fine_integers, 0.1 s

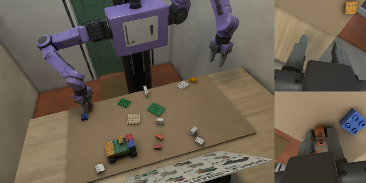R 328 -399 35, 0 0 -100, 71 -71 0, 26. L 396 328 177, 0 0 -100, -95 -30 0, 48. Base. Camera 1011 -232 754, -69 13 -71, 28 96 -10
32768,-39893,3464,-29023,-12026,6,2648,39621,32781,17664,25357,-18532,-41,4848,0,0,0

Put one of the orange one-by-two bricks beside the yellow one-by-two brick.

32752,-39914,2840,-29033,-12037,-27,2648,39616,32806,17657,25355,-18530,-39,4848,-2,0,-3
